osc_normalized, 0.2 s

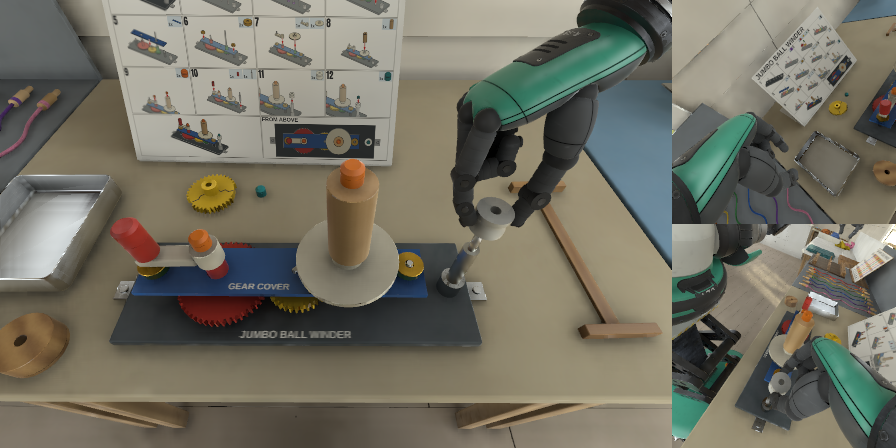R 389 -130 152, -34 1 -94, 0 100 1, 14, tips 15 26 124, 15 66 126, 6 45 64, -10 42 58, -21 41 52. L 423 443 305, -4 -9 -99, -90 43 0, 15, tips 15 -26 124, 15 -68 126, 6 -44 74, -10 -40 66, -21 -39 60. Base. Head 0 34. Camera 219 0 354, 61 0 -79, 0 -100 0

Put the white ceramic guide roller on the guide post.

[0.005, 0.001, -0.005, 0.000, 0.000, 0.000, 1.00, 0.000, 0.000, 0.000, 0.000, 0.000, 0.000, 0.000, 0.000, 0.000, 0.000, 0.000, 0.000, 0.000, 0.000, 0.000, 0.000, 0.000, 0.000, 0.000, 0.000, 0.000, 0.68, 0.000, 0.000, 0.000, 0.000, 0.000, 0.000, 0.000, 0.000, 0.000, 0.000, 0.000, 0.000, 0.000, 0.000, 0.000, 0.000, 0.000, 0.000, 0.000, 0.000]
